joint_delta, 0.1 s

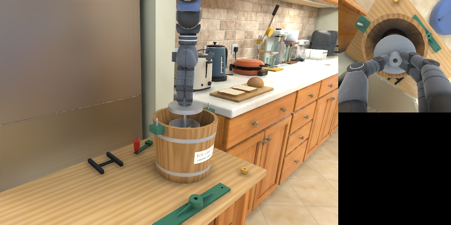R joints 1 130 -11 103 -71 37 2, 532 -738 277, -1 1 -100, -22 98 1, 22, tips 0 -24 176, 15 20 177, -15 22 178. Torso joints 491. Base. Camera 290 38 513, 34 -88 -34, -93 -37 2

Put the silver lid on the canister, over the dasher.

R500497498501502496501485t500515495i500489496m500487496 B500500500
